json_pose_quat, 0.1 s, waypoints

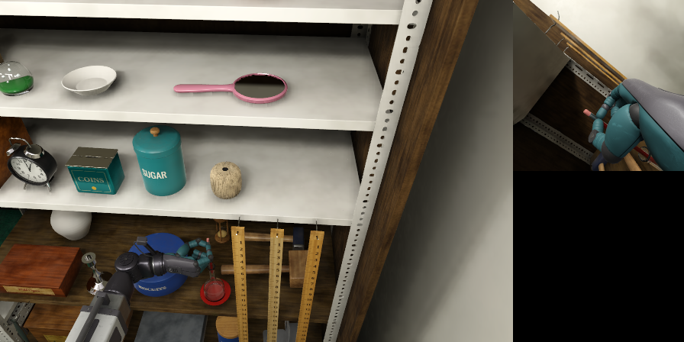R 286 -590 256, 8 -100 4, -100 -8 0, 0, tips 17 39 104, 20 53 103, 7 32 72, -8 30 66, -17 31 59. Camera -321 -241 1129, 57 -49 -66, -65 -76 0
{"arm": {"position": [0.286, -0.590, 0.256], "rotation": [0.491, 0.509, -0.469, 0.529], "gripper": 0.000, "thumb": [0.017, 0.039, 0.104], "index": [0.020, 0.053, 0.103], "middle": [0.007, 0.032, 0.072], "ring": [-0.008, 0.030, 0.066], "little": [-0.017, 0.031, 0.059]}}

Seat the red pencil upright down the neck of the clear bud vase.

{"arm": {"position": [0.286, -0.590, 0.248], "rotation": [0.492, 0.508, -0.472, 0.527], "gripper": 0.001, "thumb": [0.017, 0.043, 0.100], "index": [0.020, 0.049, 0.101], "middle": [0.007, 0.032, 0.073], "ring": [-0.008, 0.029, 0.065], "little": [-0.016, 0.031, 0.059]}}
